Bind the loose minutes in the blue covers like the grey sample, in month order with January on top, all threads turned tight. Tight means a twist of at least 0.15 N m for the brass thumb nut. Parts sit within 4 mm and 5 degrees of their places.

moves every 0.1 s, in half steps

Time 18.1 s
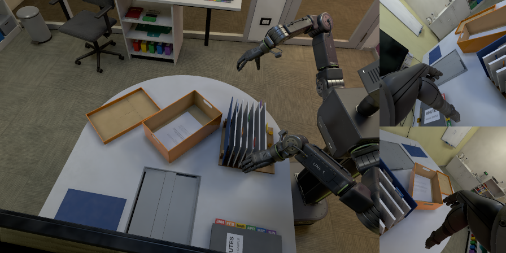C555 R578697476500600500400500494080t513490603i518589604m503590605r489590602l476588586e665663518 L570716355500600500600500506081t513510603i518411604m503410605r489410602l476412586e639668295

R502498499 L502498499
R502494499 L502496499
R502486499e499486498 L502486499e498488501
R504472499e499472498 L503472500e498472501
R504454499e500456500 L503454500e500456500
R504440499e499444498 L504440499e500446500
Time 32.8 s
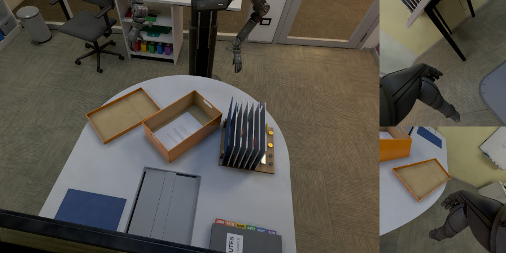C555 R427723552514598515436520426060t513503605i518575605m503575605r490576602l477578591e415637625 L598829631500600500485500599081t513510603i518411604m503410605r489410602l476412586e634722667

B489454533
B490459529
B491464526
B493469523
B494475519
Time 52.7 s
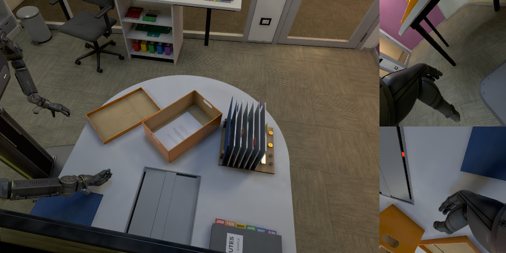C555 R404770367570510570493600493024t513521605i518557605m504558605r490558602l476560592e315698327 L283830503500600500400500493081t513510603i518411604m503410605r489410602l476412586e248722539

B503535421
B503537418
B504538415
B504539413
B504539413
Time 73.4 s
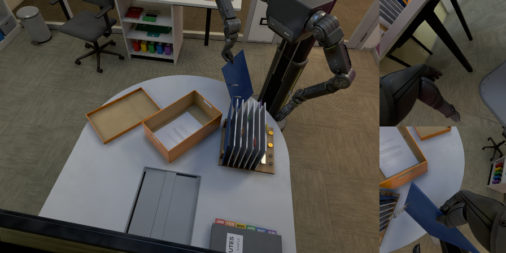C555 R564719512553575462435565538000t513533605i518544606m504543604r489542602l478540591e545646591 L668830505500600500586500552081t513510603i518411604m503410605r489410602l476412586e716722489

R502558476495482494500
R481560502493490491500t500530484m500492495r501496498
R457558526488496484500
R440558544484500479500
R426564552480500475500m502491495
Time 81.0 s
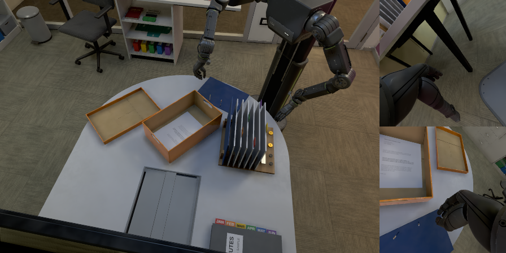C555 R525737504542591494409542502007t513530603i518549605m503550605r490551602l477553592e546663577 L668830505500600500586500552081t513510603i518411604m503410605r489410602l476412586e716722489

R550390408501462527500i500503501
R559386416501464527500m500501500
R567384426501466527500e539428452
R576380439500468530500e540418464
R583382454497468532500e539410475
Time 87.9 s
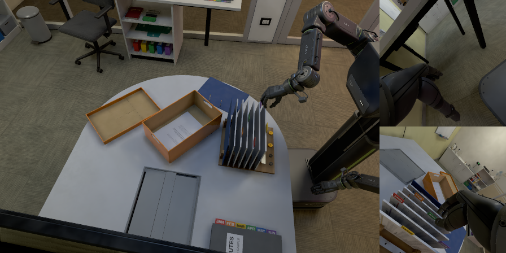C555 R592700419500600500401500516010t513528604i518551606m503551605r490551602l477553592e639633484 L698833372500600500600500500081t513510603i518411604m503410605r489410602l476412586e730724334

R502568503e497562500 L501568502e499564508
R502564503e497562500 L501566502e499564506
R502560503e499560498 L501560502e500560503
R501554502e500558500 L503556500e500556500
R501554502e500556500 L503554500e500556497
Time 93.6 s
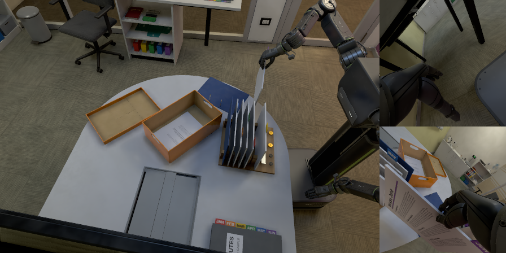C555 R606713498500600500401500517000t513535604i519548606m504547604r489546602l477545591e679661552 L698852372500600500600500500081t513510603i518411604m503410605r489410602l476412586e730745334

Ri497483492
hold
R502496496i499480491m500493497l501498499
Ri503479490l499499500
hold
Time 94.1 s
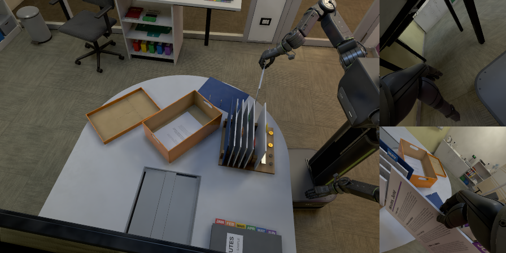C555 R606713498500600500401500517000t512535603i517549606m504547605r489546602l477544592e679661552 L698852372500600500600500500081t513510603i518411604m503410605r489410602l476412586e730745334

Rt503527485i499481491
R502496499
hold
Rl501500500
hold
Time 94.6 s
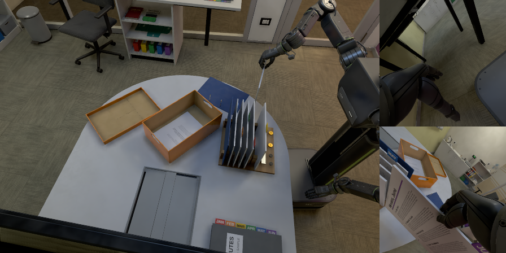C555 R606713498500600500401500517000t512535603i517549606m504547605r489546602l477544592e679660552 L698852372500600500600500500081t513510603i518411604m503410605r489410602l476412586e730745334

B501496498
Rl501499499 B505486490
B511472480
B516458470
B519448464
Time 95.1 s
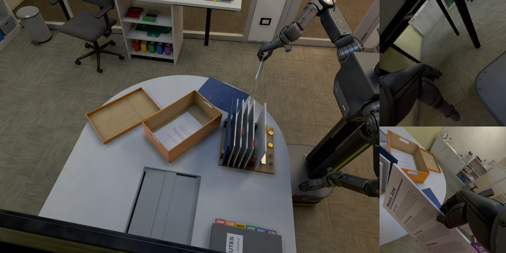C555 R606712517500600500403500523000t512535603i517549606m504547605r489546602l478544591e681661564 L690853387500600501600500493081t513510603i518411604m503410605r489410602l476412586e722745344

B520444461
B520445463
B518452467
B514463474
B508478484
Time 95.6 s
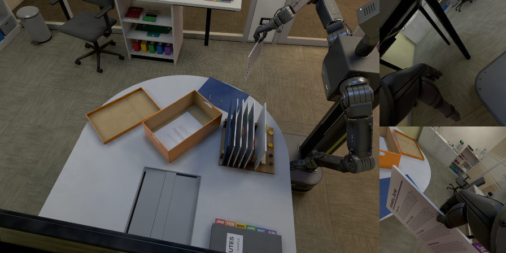C555 R608713557500600500406500534000t512535603i517549606m504547605r489546602l478544591e689660595 L676852417500600500598500482081t513510603i518411604m503410605r489410602l476412586e702745371

hold
hold
hold
hold
hold
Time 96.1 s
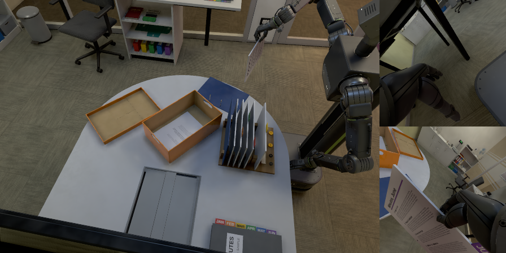C555 R609712557500600500406500535000t512535603i517549606m504547605r489546602l478544591e690660597 L676852416500600500598500481081t513510603i518411604m503410605r489410602l476412586e701745373

hold
Rt503526486i499480490r500499500l499499500
hold
hold
Ri497482492m500494497l500498499
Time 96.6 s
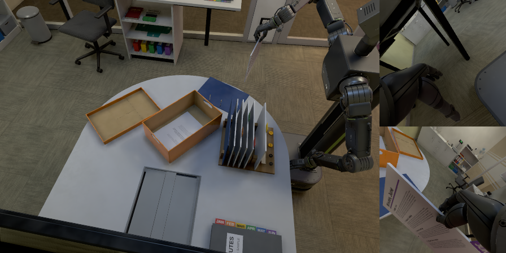C555 R609713557500600500406500535000t513534604i520548605m504547605r489546603l477544592e690660597 L676852417500600500598500481081t513510603i518411604m503410605r489410602l476412586e701745373

hold
Ri496484492r500498499l501499499
hold
Rt501528485i494486493l501499500
R494504499496504495500i493489494m500495497r501497499l501499500
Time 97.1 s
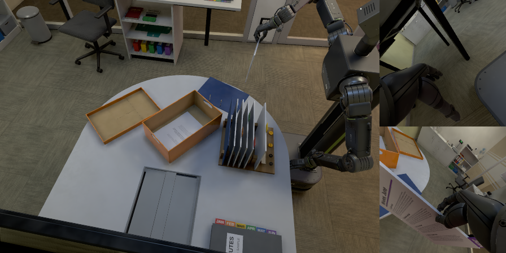C555 R609713557500600500406500535000t514534604i521547605m503547605r488547603l478544591e690660597 L676852417500600500598500481081t513510603i518411604m503410605r489410602l476412586e701745373

R483516501491510489500i494487494r501496499
R475524494484518482500i496483492m501494497
R474526482476526478500t501526486i497481491
R476524473471532479500
R482522466467536480500
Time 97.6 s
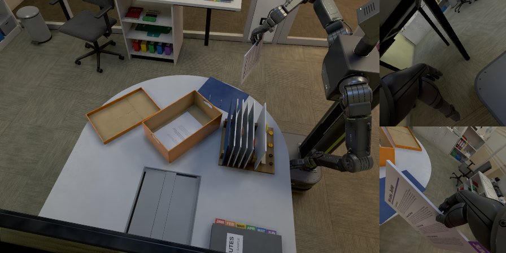C555 R604718554511598486413517547000t514535604i519548605m504547605r489546603l479543591e682659594 L676852417500600500598500481081t513510603i518411604m503410605r489410602l476412586e701745373

R486520465467536483500r501496499l498501500
R489520466465536484500
R489520466463536485500
R489518463463538488500
R490518465463538491500
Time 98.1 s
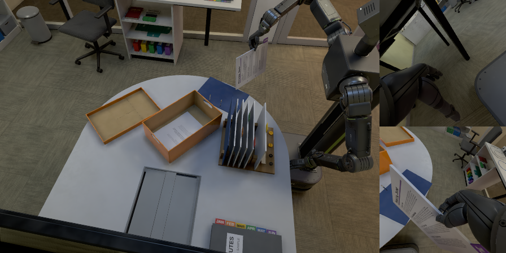C555 R602722547515591460429538560000t514535604i519548605m504547604r490545603l477544591e675660592 L676852417500600500598500481081t513510603i518411604m503410605r489410602l476412586e701745373

R492518463463538491500e485526504
R493518465462538494500e488532507
R492520466462538494500e491530507
R493520468462538497500
R492520466460538498500
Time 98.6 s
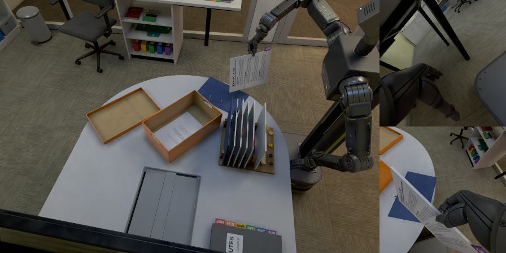C555 R600726539506577437447556564001t514534604i519548605m504547604r490545603l477544591e673665592 L676852417500600500598500481081t513510603i518411604m503410605r489410602l476412586e701745373

R493520468460538498500t500527485i497481491m500496499
R491520469460538501500
R490520470460536501500
R490520470460536501500
R491522472458536502500
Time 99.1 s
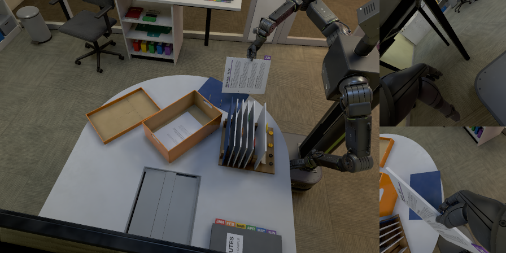C555 R597730533488558420463573558001t513533604i520547605m503547604r490545603l477544591e673670594 L676852417500600500598500481081t513510603i518411604m503410605r489410602l476412586e701745373

R489522473460536503500
R488524474460536503500t501529484r500497499
R486524478458534505500e502526506
R484526479458534505500
R481526482456534506500
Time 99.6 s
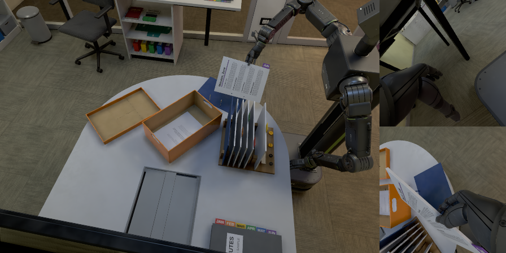C555 R593734528467535412474586544001t513533604i520547605m503547604r489545603l477544591e673675595 L676852417500600500598500481081t513510603i518411604m503410605r489410602l476412586e701745373

R479528486456532506500
R475530491455530507500
R469532499455528507500
R464534505453528508500
R457536516452524507500
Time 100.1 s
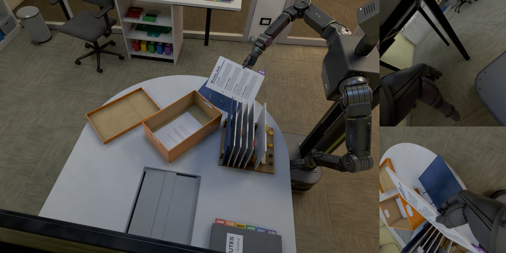C555 R586739527449508415478595522001t513533604i520547605m503547604r489545603l477544591e672683596 L676852417500600500598500481081t513510603i518411604m503410605r489410602l476412586e701745373

R449540529451520508500
R447550543451514508500
R448562553455510510500
R462570549465508510500r501496498
R478572534476506508500
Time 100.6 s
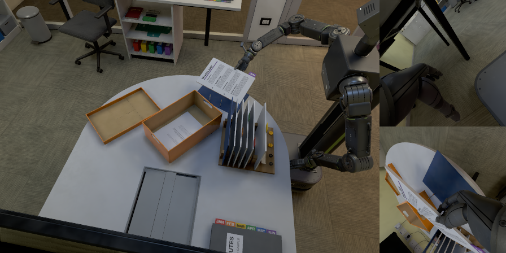C555 R576750534442482420475597496001t513533604i520547605m503547605r489545603l477544591e674708594 L676852417500600500598500481081t513510603i518411604m503410605r489410602l476412586e701745373

R493554518
R499532506
R501512502
R502502499497500502500
hold
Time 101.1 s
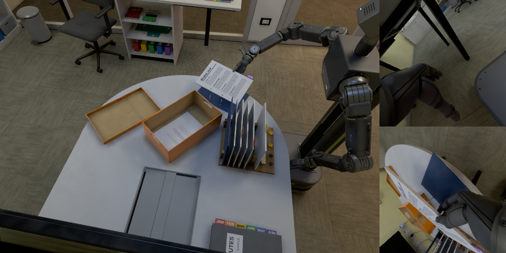C555 R575755536442478422474596493001t513533604i520547605m503547605r490545602l477544591e675717591 L676852417500600500598500481081t513510603i518411604m503410605r489410602l476412586e701745373

hold
hold
R501512494496502495500
R501528489494504489500
R501544489495506486500
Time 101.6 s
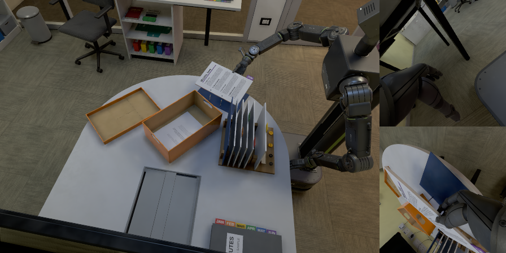C555 R575758535440479423477597492001t513533604i520547605m503547605r490545602l477544591e675718591 L676852417500600500598500481081t513510603i518411604m503410605r489410602l476412586e701745373

R501548489496504488500
R502536493
R502520496
Rt502530484i496481491r500497499
hold
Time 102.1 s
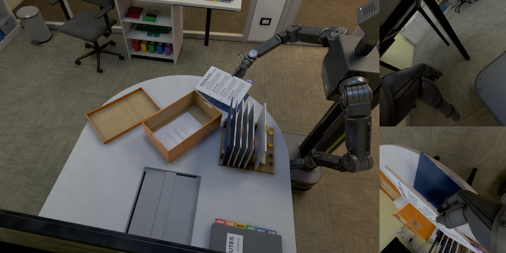C555 R575764534438481424481598491001t513533604i519547605m503547605r489545603l477544591e674720589 L676852417500600500598500481081t513510603i518411604m503410605r489410602l476412586e701745373

R502498499
hold
Rr501496498
R502498499502500499500
R499500498503500498500
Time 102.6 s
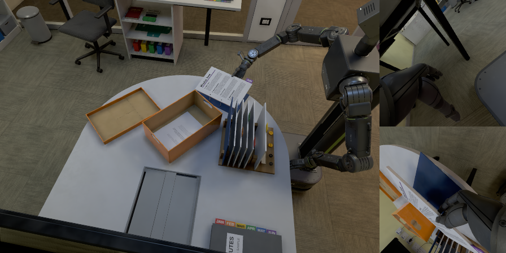C555 R575764534438482424482598492001t513533604i519547605m503547605r489545602l477544591e673720589 L676852417500600500598500481081t513510603i518411604m503410605r489410602l476412586e701745373

R499500498506500498500
R500500500506500498500
hold
R504498502503500498500
R505496504
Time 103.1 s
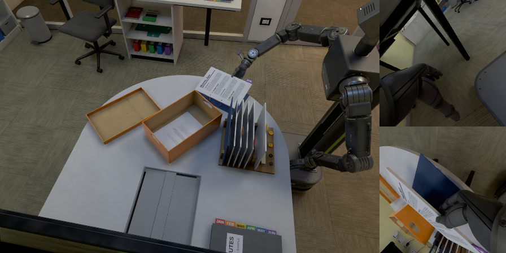C555 R575765534438486423484599495001t513533604i518547605m503547605r489545602l477544591e672718589 L676852417500600500598500481081t513510603i518411604m503410605r489410602l476412586e701745373

R505496504
R505498504502500499500
Rt503530483m501497499r501497499
hold
R503496500
hold
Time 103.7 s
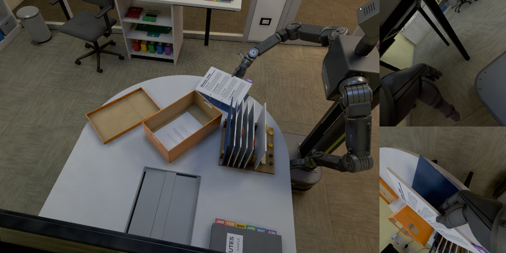C555 R575765535438488423485599496001t513534604i519547605m504547605r490545602l477544591e672717590 L676852417500600500598500481081t513510603i518411604m503410605r489410602l476412586e701745373

hold
hold
R501490494501502502500
R499486493501506502500
R499484493
hold
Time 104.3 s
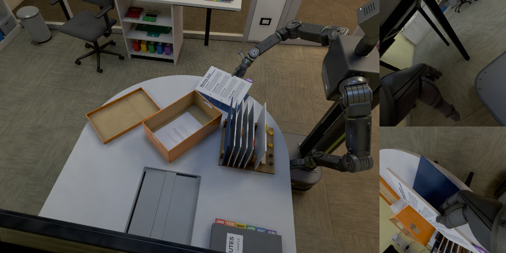C555 R575763534436488424485599498001t513533604i519547605m504547605r490545602l477544591e672715591 L676852417500600500598500481081t513510603i518411604m503410605r489410602l476412586e701745373

hold
hold
hold
R502502499495502504500
R502506499495502506500
R502508499
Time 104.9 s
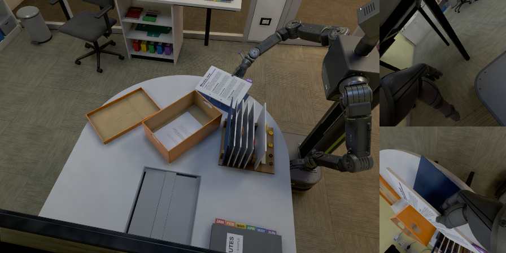C555 R575763534435487425484599497001t513533604i519547605m504548605r490545602l477544591e672715590 L676852417500600500598500481081t513510603i518411604m503410605r489410602l476412586e701745373

R502506499500502503500
R502502499502500499500
R503500498503500498500
R502498499503500498500
R503496500503500498500
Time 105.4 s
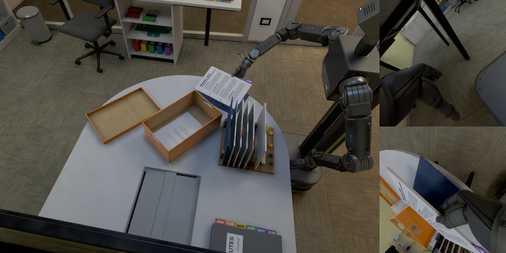C555 R575764534435488425484599498001t513534604i519547605m504547605r490545602l477544591e672716590 L676852417500600500598500481081t513510603i518411604m503410605r489410602l476412586e701745373

R504496502
R505496504503500500500
R505498504
R505498504503500500500
hold
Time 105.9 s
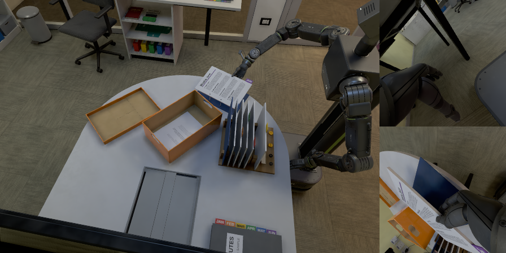C555 R575764535435490425485599500001t513534604i519547605m504547605r490545602l477544591e671714591 L676852417500600500598500481081t513510603i518411604m503410605r489410602l476412586e701745373

hold
R502496499500500500500
Rt504529483i498481490r500497499
R502498499
R502498499
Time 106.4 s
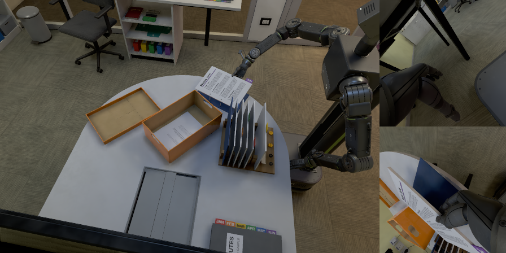C555 R575764535435491425485599500001t513534604i518547605m504547605r490545602l477544591e671713591 L676852417500600500598500481081t513510603i518411604m503410605r489410602l476412586e701745373

hold
R499492496
R498488494500500503500
R497488492
R498490494
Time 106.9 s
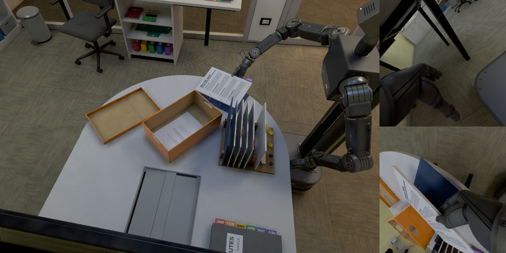C555 R575763534435490425485599500001t514534604i517548605m504547605r490544602l477544591e671713591 L676852417500600500598500481081t513510603i518411604m503410605r489410602l476412586e701745373

hold
hold
hold
hold
R498500497500498510500
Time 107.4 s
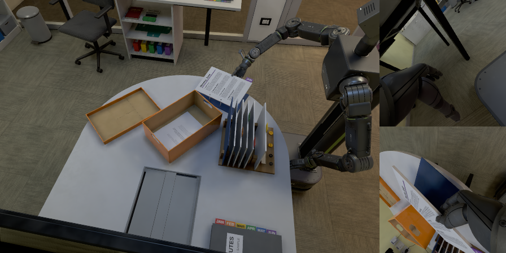C555 R575763534435490425485599501001t513534604i517548605m504547605r490544602l477544591e671712591 L676852417500600500598500481081t513510603i518411604m503410605r489410602l476412586e701745373

R495504496501496517500
R495506496502496516500
R498504497505498509500
R500500497504498502500
R502498499504500499500
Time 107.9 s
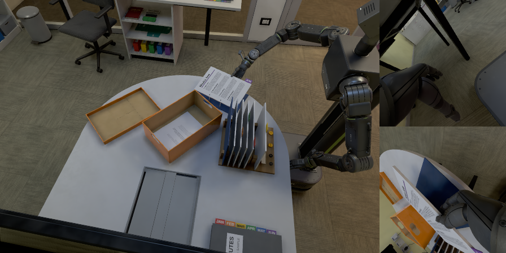C555 R574764534437488423478598502001t514534604i517548605m504547605r490544602l477544591e671716590 L676852417500600500598500481081t513510603i518411604m503410605r489410602l476412586e701745373

R503498500504500499500
R504498502504500499500
R505498504
R505498504502500499500
R504496505502500499500t502529484
